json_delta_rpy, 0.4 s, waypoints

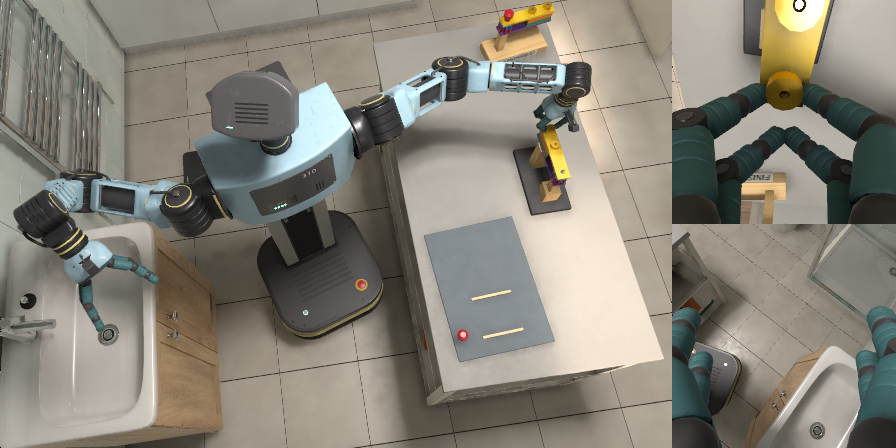R 219 -406 1332, 66 16 -73, 34 -93 10, 112, tips 19 -66 131, 19 66 131, -19 66 131, -19 -66 131. L 136 737 968, -8 1 -100, -18 -98 0, 20, tips 19 18 131, 19 -18 131, -19 -6 131, -19 7 131. Base. Camera 668 -76 2379, -35 10 -93, 44 90 -7

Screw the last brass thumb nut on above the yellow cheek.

{"right": {"position": {"x": 0.2, "y": 0.0, "z": 0.0}}, "left": {"position": {"x": 10.3, "y": 13.9, "z": -0.6}, "rotation": {"roll": 0.0, "pitch": -0.1, "yaw": -54.0}, "grip": 0.04, "thumb": {"thumb_x": 0.0, "thumb_y": -8.2, "thumb_z": -2.9}, "index": {"index_x": 0.0, "index_y": 14.4, "index_z": -5.1}, "middle": {"middle_x": 0.0, "middle_y": 14.4, "middle_z": -6.9}, "ring": {"ring_x": 0.0, "ring_y": -13.2, "ring_z": -7.0}}, "base": {"forward": 0.1, "left": 0.0, "turn_left": 0.0}}
